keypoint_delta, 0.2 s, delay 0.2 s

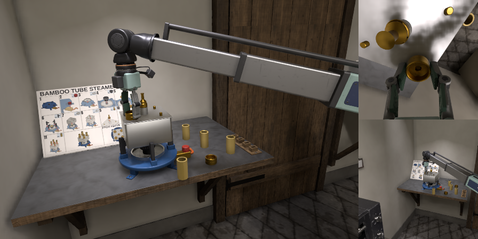R -170 208 731, 0 100 0, 72 0 -69, 43. Base. Camera 430, -2 31 95, 100 5 0

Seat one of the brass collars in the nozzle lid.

R501504500506501493493501506 B500500500
